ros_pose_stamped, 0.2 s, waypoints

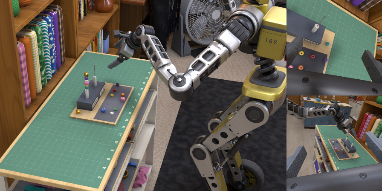R 325 -109 1120, 13 99 -9, 91 -8 41, 110. L 527 314 939, 71 -3 -71, 29 -89 34, 110. Camera -361 1791 1864, 38 -75 -55, -88 -47 4
right_pose: {position: {x: 0.3253, y: -0.1093, z: 1.1202}, orientation: {x: -0.442, y: -0.592, z: -0.589, w: 0.329}}
right_gripper: {position: 0.1100}
left_pose: {position: {x: 0.5274, y: 0.3145, z: 0.9385}, orientation: {x: 0.901, y: 0.205, z: 0.368, w: 0.103}}
left_gripper: {position: 0.1100}

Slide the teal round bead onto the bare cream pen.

right_pose: {position: {x: 0.3254, y: -0.1093, z: 1.1200}, orientation: {x: -0.441, y: -0.592, z: -0.588, w: 0.329}}
left_pose: {position: {x: 0.5352, y: 0.2992, z: 0.9104}, orientation: {x: 0.907, y: 0.197, z: 0.363, w: 0.078}}
